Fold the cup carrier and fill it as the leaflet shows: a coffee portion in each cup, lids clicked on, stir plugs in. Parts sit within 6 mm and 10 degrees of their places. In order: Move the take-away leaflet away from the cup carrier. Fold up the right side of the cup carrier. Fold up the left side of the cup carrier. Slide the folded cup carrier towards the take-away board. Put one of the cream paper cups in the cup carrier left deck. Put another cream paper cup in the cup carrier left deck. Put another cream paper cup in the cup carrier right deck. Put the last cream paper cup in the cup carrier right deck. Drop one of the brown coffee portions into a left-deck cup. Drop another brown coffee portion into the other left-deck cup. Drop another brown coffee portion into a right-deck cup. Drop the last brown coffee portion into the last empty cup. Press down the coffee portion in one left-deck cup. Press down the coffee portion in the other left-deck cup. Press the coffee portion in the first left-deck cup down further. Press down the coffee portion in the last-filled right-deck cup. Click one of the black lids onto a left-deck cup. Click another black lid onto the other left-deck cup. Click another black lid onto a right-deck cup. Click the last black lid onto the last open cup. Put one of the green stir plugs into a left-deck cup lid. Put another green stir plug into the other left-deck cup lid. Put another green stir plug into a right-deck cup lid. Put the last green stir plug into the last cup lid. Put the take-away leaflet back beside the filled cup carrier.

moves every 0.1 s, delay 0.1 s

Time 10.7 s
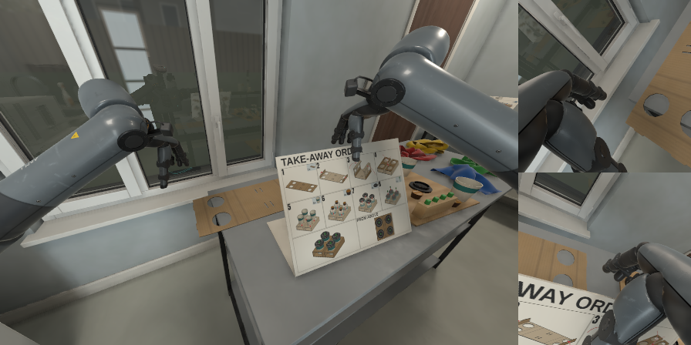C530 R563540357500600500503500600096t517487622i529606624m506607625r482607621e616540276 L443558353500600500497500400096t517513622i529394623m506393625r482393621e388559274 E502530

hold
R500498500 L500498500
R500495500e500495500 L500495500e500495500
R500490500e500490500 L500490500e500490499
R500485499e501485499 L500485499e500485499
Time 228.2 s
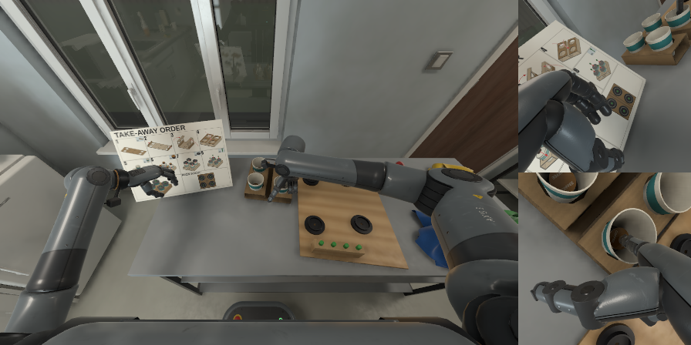C549 R531638338506576435513564576062t583515605i534647591m506540564r487538559e597567296 L419625343521597513440524423044t517483624i526423624m506423624r485423621e403605234 E500549

R496500500i499495506
hold
Ri500496505
Ri500496505
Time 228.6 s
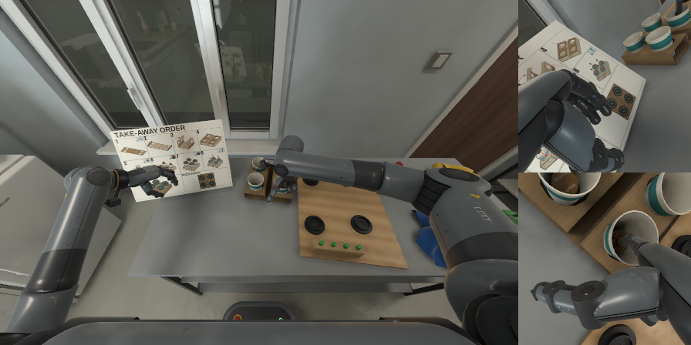C549 R530638338506576435513564576061t583515605i534644594m506540564r487538559e596567297 L419625343521597513440524423044t517483624i526423624m506423624r485423621e403605234 E500549

Ri500496505
R500500499499500500500i499496505
hold
Ri500499501
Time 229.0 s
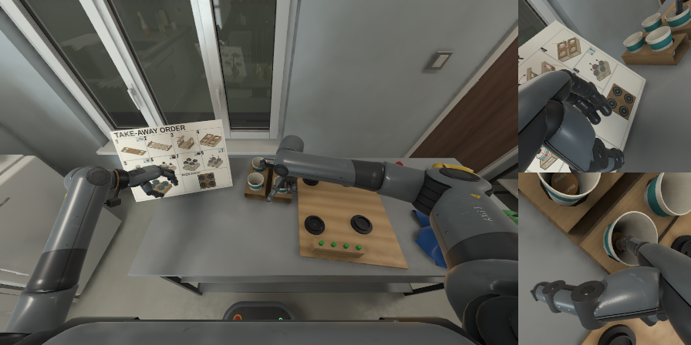C549 R530638338506576435513564576059t583515605i533641599m506540564r487538559e596567297 L419625343521597513440524423044t517483624i526423624m506423624r485423621e403605234 E500549

Ri500502498
Ri501504495
R500501500i501506493
Ri501506492
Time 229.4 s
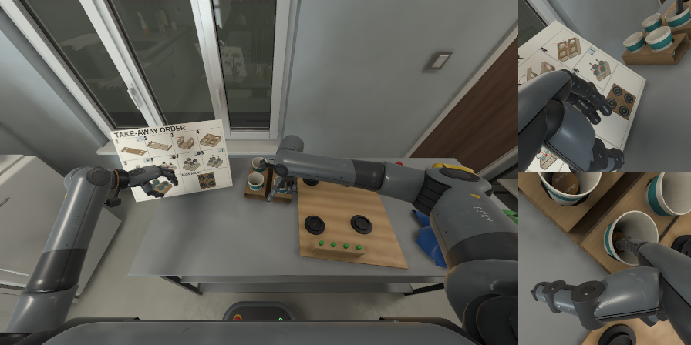C549 R530638338506576435513564576060t583515605i533642597m506540564r487538559e596567297 L419625343521597513440524423044t517483624i526423624m506423624r485423621e403605234 E500549

Ri500503495
Ri500502496
Ri500503494
Ri500504494
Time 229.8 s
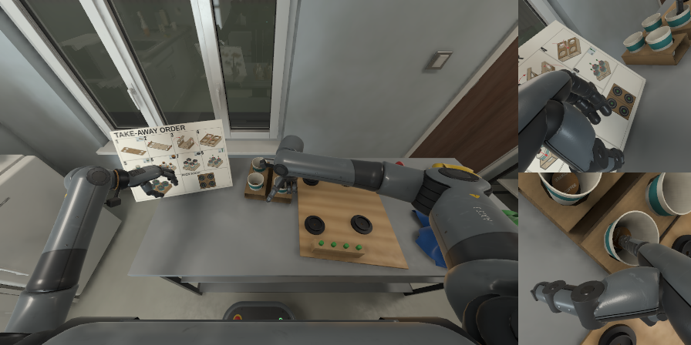C549 R530638338506575434513565575062t583515605i534646592m506540564r487538559e596567297 L419625343521597513440524423044t517483624i526423624m506423624r485423621e403605234 E500549

hold
R500499499i500500499
Ri500497505
Ri499494507
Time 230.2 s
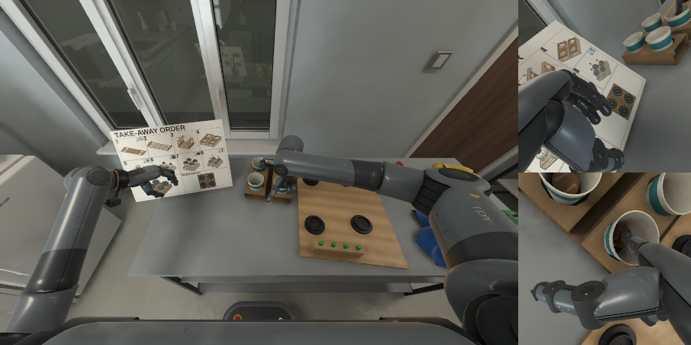C549 R530638338506575434513565575063t583515605i534648589m506540564r487538559e596567296 L419625343521597513440524423044t517483624i526423624m506423624r485423621e403605234 E500549

Ri499495506
Ri500497504
hold
R500499501
